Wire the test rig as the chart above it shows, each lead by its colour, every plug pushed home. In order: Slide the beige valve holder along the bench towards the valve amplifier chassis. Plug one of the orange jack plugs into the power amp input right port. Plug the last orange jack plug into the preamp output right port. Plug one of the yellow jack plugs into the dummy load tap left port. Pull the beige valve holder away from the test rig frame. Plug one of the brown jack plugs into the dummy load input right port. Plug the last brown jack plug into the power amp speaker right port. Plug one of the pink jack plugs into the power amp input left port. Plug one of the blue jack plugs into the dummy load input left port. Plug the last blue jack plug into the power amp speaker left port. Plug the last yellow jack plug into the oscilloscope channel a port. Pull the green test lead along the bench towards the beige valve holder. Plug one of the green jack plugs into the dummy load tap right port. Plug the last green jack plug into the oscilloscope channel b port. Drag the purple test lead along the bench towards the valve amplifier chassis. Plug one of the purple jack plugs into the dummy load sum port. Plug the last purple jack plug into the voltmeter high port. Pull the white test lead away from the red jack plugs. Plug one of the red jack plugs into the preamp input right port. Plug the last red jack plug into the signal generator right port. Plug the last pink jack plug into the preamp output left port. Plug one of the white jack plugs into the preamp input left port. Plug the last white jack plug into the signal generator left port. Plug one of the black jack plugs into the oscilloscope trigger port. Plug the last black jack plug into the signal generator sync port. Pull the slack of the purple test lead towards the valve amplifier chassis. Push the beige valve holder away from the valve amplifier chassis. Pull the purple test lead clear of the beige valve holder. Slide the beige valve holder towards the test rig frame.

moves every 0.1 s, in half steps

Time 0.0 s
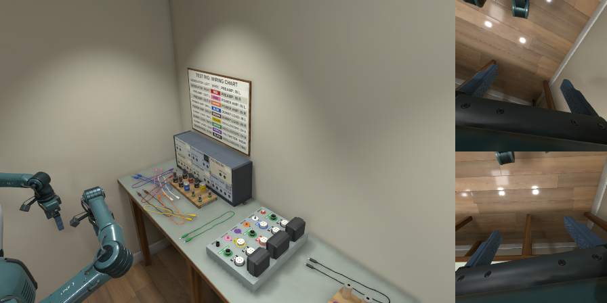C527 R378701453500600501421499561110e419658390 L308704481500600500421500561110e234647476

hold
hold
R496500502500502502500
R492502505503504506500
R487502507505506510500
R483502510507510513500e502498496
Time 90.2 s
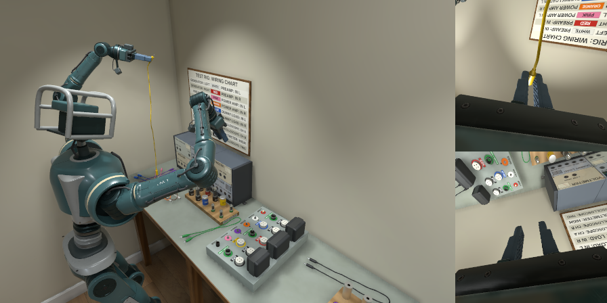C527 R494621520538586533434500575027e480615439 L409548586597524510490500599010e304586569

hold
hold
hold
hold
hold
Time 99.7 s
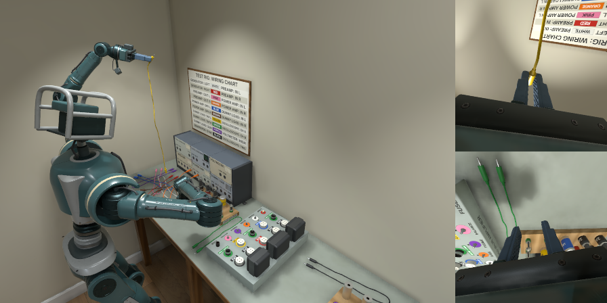C527 R458716513516596525415500553036e485649434 L409548586597524510489500599010e304587569

R500486606513468493500e498498568
R500484606515466493505e496498563
R500484606516468495500
R502486608516468497504
R502488604516468497500
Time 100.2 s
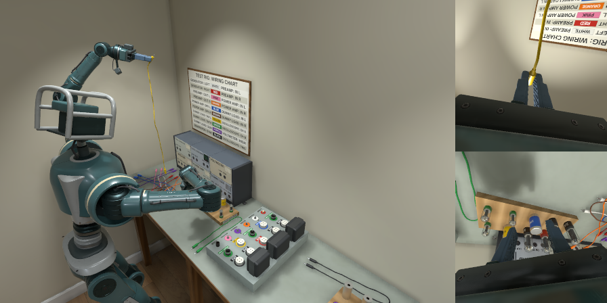C527 R458711543510590542403500524050e483649452 L409548586597524510489500599010e304586569

R503492596514472497500
R513512579510480499500
R523532558508488499500
R525538536
R522532518e493512513
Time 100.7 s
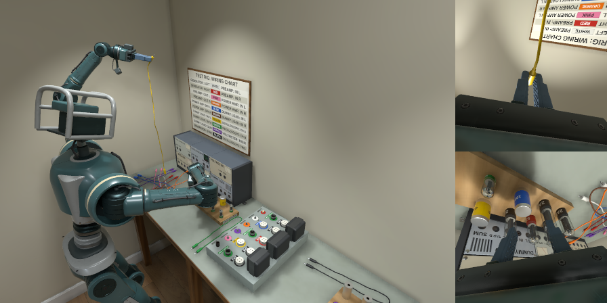C527 R462715562504587550400500508050e479654463 L410548586597524510489500599010e304587569

R513520507500500500500
hold
hold
hold
hold
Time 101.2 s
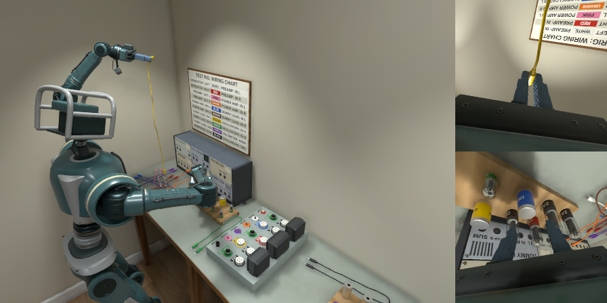C527 R463718563503586550400500507050e478654464 L409548586597524510490500599010e304586569

hold
hold
hold
hold
hold
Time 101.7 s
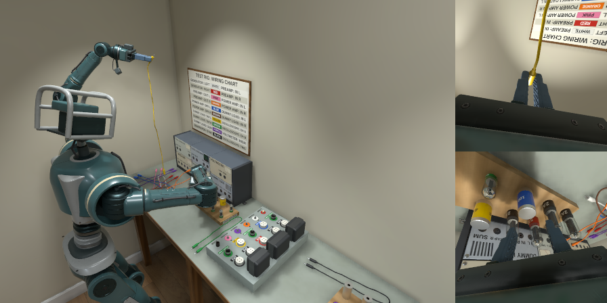C527 R463718563504586550400500507050e478654464 L409548586597524510490500599010e304586569

R502508502
R502520504
R503536506
R505546508
R505550508
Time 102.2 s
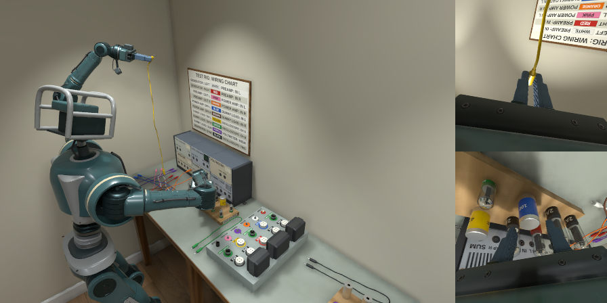C527 R464726565503587550400500508050e477658466 L409548586597524510490500599010e304586569

R505546506
R502542504
R500536502
R500526502
R500518500
